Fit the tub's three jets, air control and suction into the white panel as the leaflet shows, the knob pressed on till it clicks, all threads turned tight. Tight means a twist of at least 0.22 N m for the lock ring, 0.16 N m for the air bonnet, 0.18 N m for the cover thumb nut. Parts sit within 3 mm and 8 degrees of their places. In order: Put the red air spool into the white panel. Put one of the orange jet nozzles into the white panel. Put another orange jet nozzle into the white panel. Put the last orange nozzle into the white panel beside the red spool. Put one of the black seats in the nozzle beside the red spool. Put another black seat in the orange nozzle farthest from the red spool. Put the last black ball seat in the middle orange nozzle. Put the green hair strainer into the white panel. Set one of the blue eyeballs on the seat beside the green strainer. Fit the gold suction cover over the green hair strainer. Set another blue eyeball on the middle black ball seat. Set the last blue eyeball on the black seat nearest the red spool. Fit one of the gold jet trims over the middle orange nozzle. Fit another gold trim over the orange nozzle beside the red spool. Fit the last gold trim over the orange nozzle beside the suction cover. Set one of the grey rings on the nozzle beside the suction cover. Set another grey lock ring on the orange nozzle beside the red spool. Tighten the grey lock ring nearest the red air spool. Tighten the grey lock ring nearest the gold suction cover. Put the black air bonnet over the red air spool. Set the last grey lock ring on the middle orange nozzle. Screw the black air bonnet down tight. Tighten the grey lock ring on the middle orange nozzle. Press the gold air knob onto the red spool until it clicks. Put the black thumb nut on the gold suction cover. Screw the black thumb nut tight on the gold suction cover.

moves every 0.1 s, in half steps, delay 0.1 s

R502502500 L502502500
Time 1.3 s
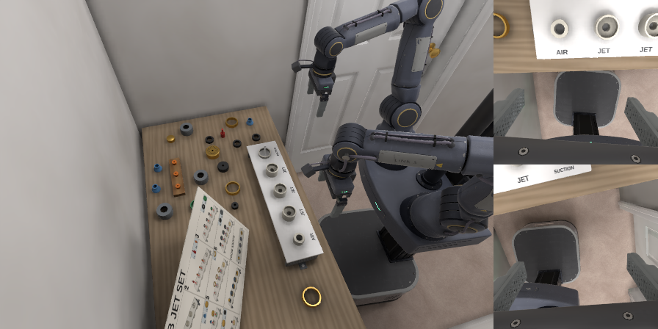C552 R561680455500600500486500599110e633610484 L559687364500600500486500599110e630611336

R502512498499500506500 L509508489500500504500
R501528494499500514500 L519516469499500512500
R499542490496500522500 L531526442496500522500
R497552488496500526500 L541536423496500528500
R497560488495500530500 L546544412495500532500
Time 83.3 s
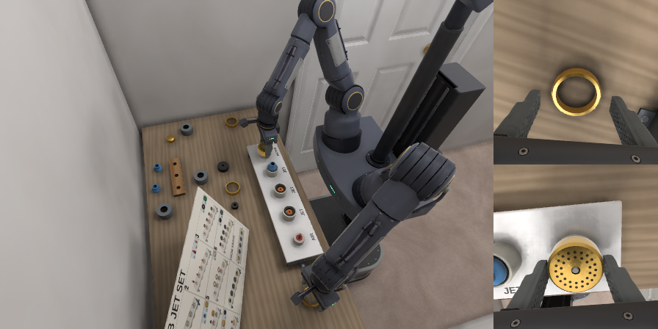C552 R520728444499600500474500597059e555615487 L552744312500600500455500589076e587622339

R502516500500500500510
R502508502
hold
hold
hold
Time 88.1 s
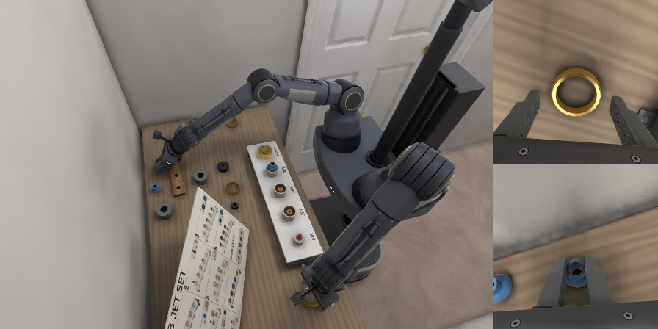C552 R410741434431573500500500600020e516664458 L552744312500600500455500589076e588622339

R574444460500512500500
R592456449500514500500
R601468443500514500500
R605480448502514498500
R608482449502516498500
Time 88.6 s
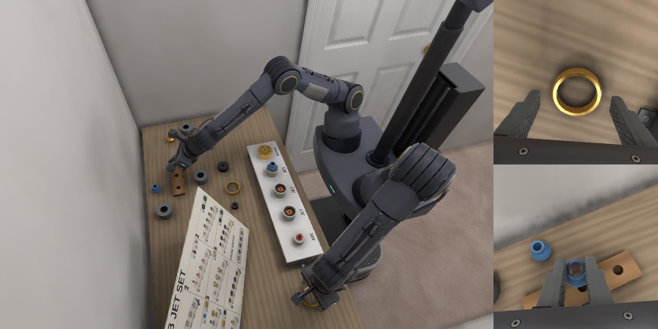C552 R431729423432573506510501599020e529645446 L552744312500600501455500589076e588622339

R611484455500516500500
R615484458500514500500
R617486465500514500500
R619486467500516500500
R618488471500516500500e579468475
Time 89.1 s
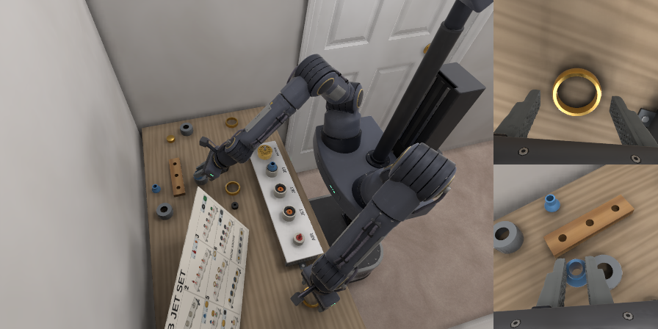C552 R456725413433573514521500598020e550633431 L552744312500600501455500589076e587622339

R620488473500514498500e577470483
R619490479500514498500e576472487
R620490480500514500500e578476489
R620492480500516500500
R622492482500516498500
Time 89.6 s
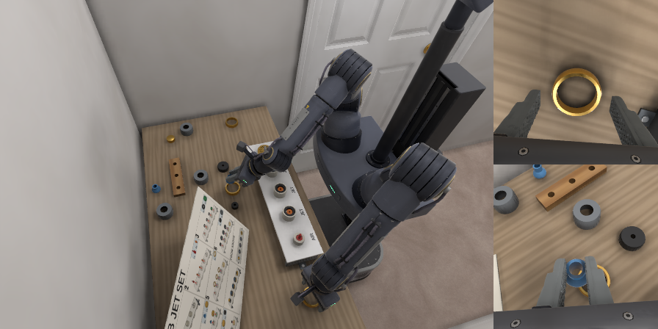C552 R489721405435573523535501594020e571626425 L552744312500600501455500589076e587622339

R620490484500514498500
R622490482500514500500
R622492482502514500500
R616494483502514498500
R593504486500510498500
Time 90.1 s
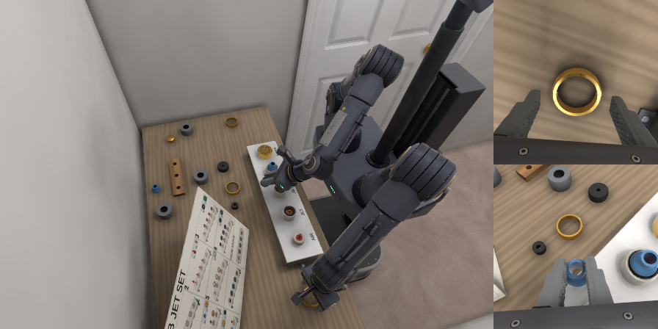C552 R520718400439572532546500589020e590622425 L552744312500600501455500589076e587622339

R567512491500508500500
R535514497
hold
hold
hold
